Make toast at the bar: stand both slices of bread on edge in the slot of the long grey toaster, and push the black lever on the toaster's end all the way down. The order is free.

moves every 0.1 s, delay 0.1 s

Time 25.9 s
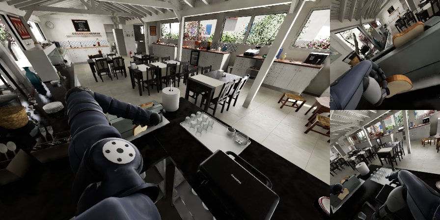C536 R578561263436556552563499578096t515488623i521606624m504606625r487607622l472604602e606590161 L454629387474594522570534438000t517461606i519446608m507456563r490458557l478459552e417555339

L491453502501501502500
L492453504501501502500r500499499
L489458508
L485466512499501499500
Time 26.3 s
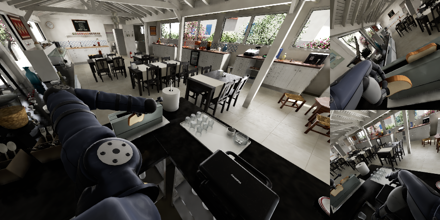C536 R578561263436556552563499578096t515488623i521606624m504606625r487607622l472604602e606590161 L451608388473593525568537437000t517461606i519446608m507455563r490458556l478458551e409550331

L481476518498502497500
L477484524497501496500
L473490528496501495500
L472495530495501495500e495501493
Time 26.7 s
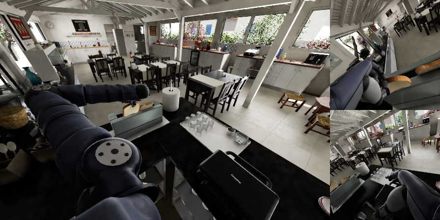C535 R578561263436556552563499578096t515488623i521606624m504606625r487607622l472604602e606590161 L442596396477595522568532434000t517461606i519446608m507455563r490457556l478458551e404547324

L477497526496501496500e497504497
L482498521497501496500
L487499514
L492499508499500499500
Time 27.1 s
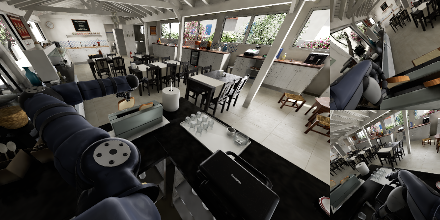C536 R578561263436556552563499578096t515488623i521606624m504606625r487607622l472604602e606590160 L432595407484598515569522431000t517461606i519446608m507455563r490457556l478458551e403548322

L497499503
hold
hold
hold
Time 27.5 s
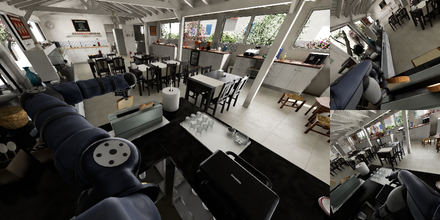C536 R578561263436556552563499578096t515488623i521606624m504606625r487607622l472604602e606590161 L430594410485598514569521431000t517461606i519446608m507455563r490457556l478458551e403548323

hold
hold
hold
hold
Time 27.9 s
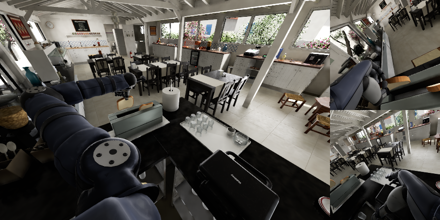C536 R578561263436556552563499578096t515488623i521606624m504606625r487607622l472604602e606590161 L430594410485598515569521431000t517461606i519446608m507455563r490457556l478458551e403548323

hold
hold
hold
hold
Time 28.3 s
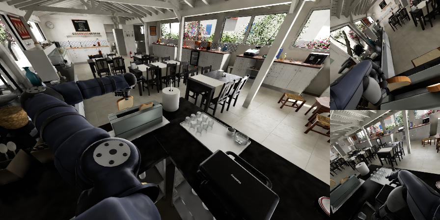C536 R578561263436556552563499578096t515488623i521606624m504606625r487607622l472604602e606590161 L430594410485598515569521431000t517461606i519446608m507455563r490457556l478458551e403548323

hold
hold
hold
hold
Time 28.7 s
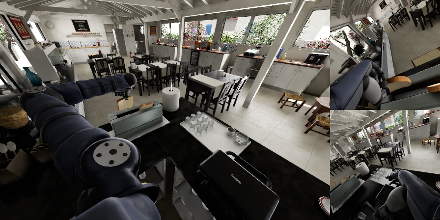C536 R578561263436556552563499578096t515488623i521606624m504606625r487607622l472604602e606590161 L430594410485598515569521431000t517461606i519446608m507455563r490457556l478458551e403548323

L501503499
L502506497
L504511495500501499500
L504516494
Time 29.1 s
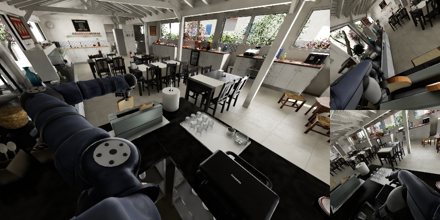C536 R578561263436556552563499578096t515488623i521606624m504606625r487607622l472604602e606590161 L431596409485598515569521431000t517461606i519446608m507455563r490457556l478458551e403548323

L503518495498500498500
L502518497495500497500
L500518501493500496500
L498518504492500494500
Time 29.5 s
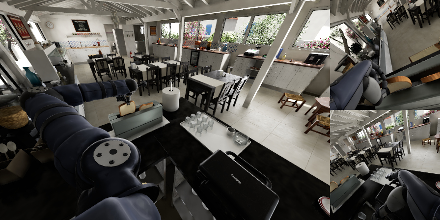C536 R578561263436556552563499578096t515488623i521606624m504606625r487607622l472604602e606590161 L432604407488599511569516430000t517461606i519446608m507455563r490457556l478458551e403548323

L497518504491500494500
L497517504491500495500
L498515503494500496500
L499513501497500497500
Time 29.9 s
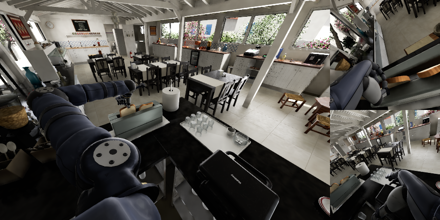C536 R578561263436556552563499578096t515488623i521606624m504606625r487607622l472604602e606590161 L431612408496600498570501429000t517461606i519446608m507455563r490457556l478458551e405550326

L500509500
L500505500
L500502500500500500500t501498498i501503497m500500502r500501502l500501501
Lt500505500i499494499m500501507r500502507l501502505
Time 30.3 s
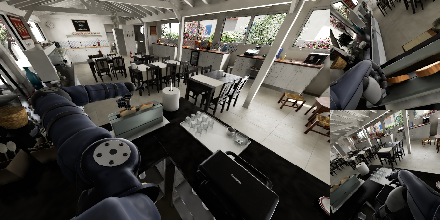C536 R578561263436556552563499578096t515488623i521606624m504606625r487607622l472604602e606590161 L431616409499600495570497429000t517461606i519446608m507455563r490457556l478458551e405550327

Lt500511501i499489499m500501505r500502506l501502507
L500500499t500512502i498488500m500501509l501502506
Lt500508502i499493501r500500502l500501504
Lt500502499r500500502l500500502
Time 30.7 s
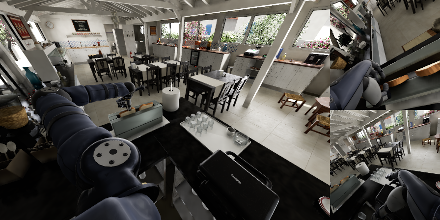C536 R578561263436556552563499578096t515488623i521606624m504606625r487607622l472604602e606590161 L431617408499600495570497429009t517470607i518436607m507457570r490460562l479461557e405550327

Lt500500499r500500502
Lr500500502
Lr500500502
hold
hold
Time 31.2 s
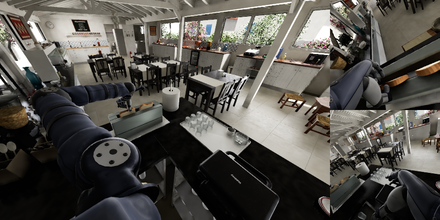C536 R578561263436556552563499578096t515488623i521606624m504606625r487607622l472604602e606590161 L431617408499600495570497429012t517472607i517434608m507457574r490460565l478461559e405550327

L501496501
L502492502500501500500
L506488504
L511486508501502502500t500504500i500496500
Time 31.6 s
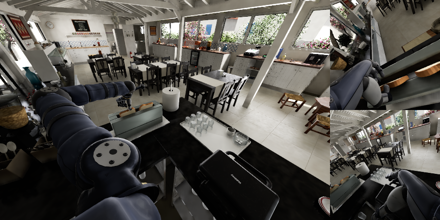C536 R578561263436556552563499578096t515488623i521606624m504606625r487607622l472604602e606590161 L432614409499600495570497428012t517472607i517434608m507457574r490460566l478461559e405550327

L518486515502505504500t498512501i499488499
L524489521503508505500t497515509i498481512
L529493526504510506500t498518515i498476517
L531497530505512507500t499525515i499476513
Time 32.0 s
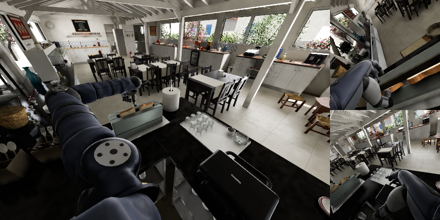C536 R578561263436556552563499578096t515488623i521606624m504606625r487607622l472604602e606590161 L440609417493600499563504422033t515485612i515417616m507457574r490460566l478461559e410552332

L532498531505512507500t501524507i501484504
L533498530505512507500t501515501i500492500
L532498529505512507500t500507499i500496499
L531498528506512507500
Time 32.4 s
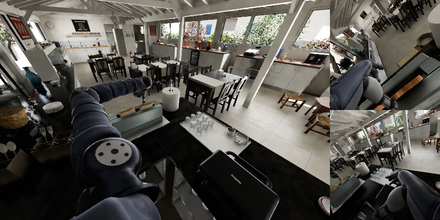C536 R578561263436556552563499578096t515488623i521606624m504606625r487607622l472604602e606590161 L454608430483598508546515413069t516511623i515396624m507457574r490460566l478461559e420557342

L532498529506512507500
L532498530506512508500
L533498530506512508500
L533498530505513507500
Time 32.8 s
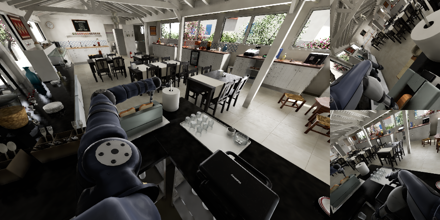C536 R578561263436556552563499578096t515488623i521606624m504606625r487607622l472604602e606590161 L468607444474595520527527408071t515512623i515396624m507457574r490460566l478461559e433563350

L532498530505513507500e531507512
L531500529506512507500
L529504525506512507500
L525511520506511506500
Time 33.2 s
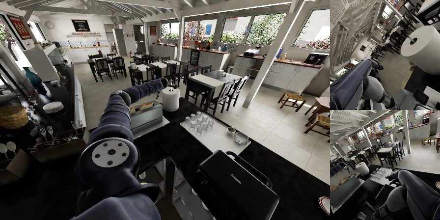C536 R578561263436556552563499578096t515488623i521606624m504606625r487607622l472604602e606590161 L482607457469590531506535407071t515512623i515396624m507457574r490460566l478461559e447567355

L520519516505510506500
L516525512504509505500
L511526507504507504500
L507523504503505503500
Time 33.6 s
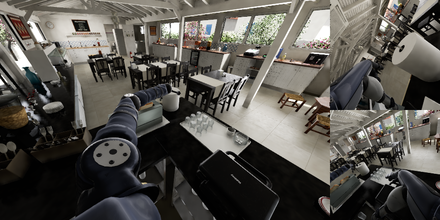C536 R578561263436556552563499578096t515488623i521606624m504606625r487607622l472604602e606590161 L491615464466585542490540409071t515512623i515396624m507457574r490460566l478461559e457572357

L503519502
L500516500
L500515499
L500515500
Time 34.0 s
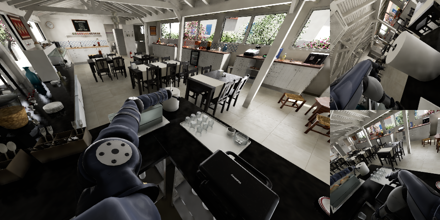C536 R578561263436556552563499578096t515488623i521606624m504606625r487607622l472604602e606590161 L492624465466583544486542410071t515512623i515396624m507457574r490460566l478461559e461576356

L500516500
L499516500500501500500
L499516500
L499516500
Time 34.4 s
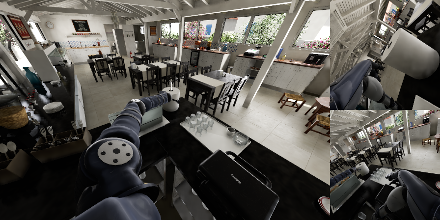C535 R578561263436556552563499578096t515488623i521606624m504606625r487607622l472604602e606590161 L492630465466583544485542410071t515512623i515396624m507457574r490460566l478461559e462578356

L499515500
L499513500
L500509500
L500504500
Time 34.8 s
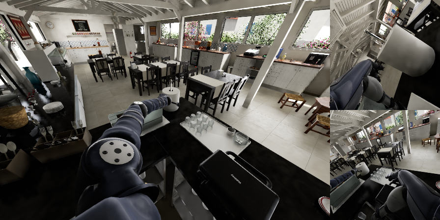C536 R578561263436556552563499578096t515488623i521606624m504606625r487607622l472604602e606590161 L492636465466583544485542410071t515512623i515396624m507457574r490460566l478461559e465581355

hold
L500500499
hold
hold
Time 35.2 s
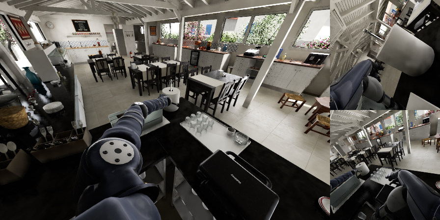C536 R578561263436556552563499578096t515488623i521606624m504606625r487607622l472604602e606590161 L492637465466583544485542410071t515512623i515396624m507457574r490460566l478461559e465582355

L501497501
L502492500
L503486499500499500500e496490501
L504479498501498499500
L507473495501496497500
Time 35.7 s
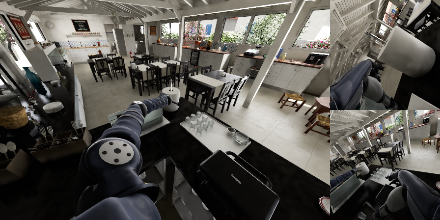C536 R578561263436556552563499578096t515488623i521606624m504606625r487607622l472604602e606590160 L493634465466583544486542410071t515512623i515396624m507457574r490460566l478461559e465580356

L509470490501494496500
L511468484502490494500
L512468479503487492500
L513467477504486491500
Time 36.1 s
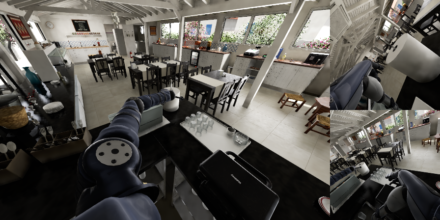C536 R578561263436556552563499578096t515488623i521606624m504606625r487607622l472604602e606590161 L497621460467584543497545411071t515512623i515396624m507457574r490460566l478461559e461575356

L512468477503486492500
L511472479502487492500
L510476482502489493500
L507483488502492495500
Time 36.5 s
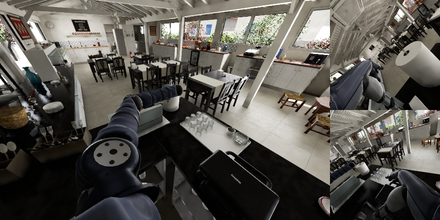C536 R578561263436556552563499578096t515488623i521606624m504606625r487607622l472604602e606590161 L502607450470586541522548415071t515512623i515396624m507457574r490460566l478461559e460572357

L505490493501495497500e504495501
L502496497
hold
hold
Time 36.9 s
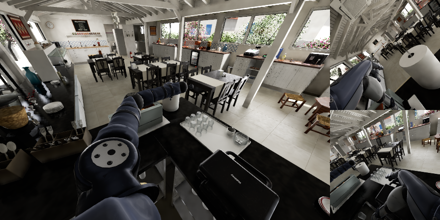C536 R578561263436556552563499578096t515488623i521606624m504606625r487607622l472604602e606590161 L504602447472587540531548418071t515512623i515396624m507457574r490460566l478461559e461570357

hold
hold
hold
hold
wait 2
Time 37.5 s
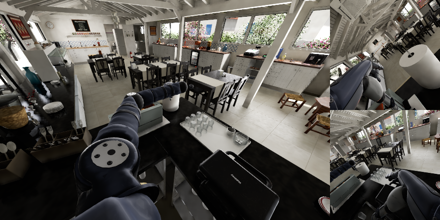C536 R578561263436556552563499578096t515488623i521606624m504606625r487607622l472604602e606590161 L504602447471587540531548418071t515512623i515396624m507457574r490460566l478461559e461570357

hold
hold
hold
hold
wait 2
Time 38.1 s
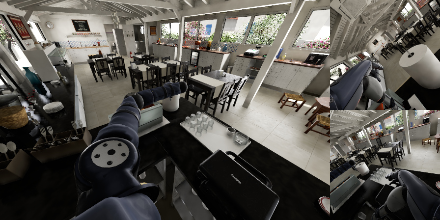C536 R578561263436556552563499578096t515488623i521606624m504606625r487607622l472604602e606590161 L504602447471587540531548418071t515512623i515396624m507457574r490460566l478461559e461570357

done
